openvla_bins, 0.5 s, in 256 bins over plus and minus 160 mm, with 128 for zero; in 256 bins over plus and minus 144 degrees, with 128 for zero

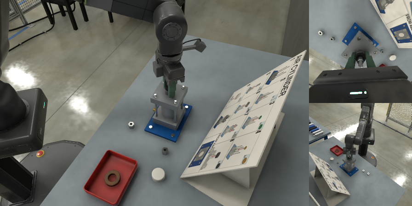R 46 -43 702, 4 65 76, 33 71 -63, 29. Base. Camera 660, -4 -65 -76

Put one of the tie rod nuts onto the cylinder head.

128 125 125 128 128 128 106 128 128 128
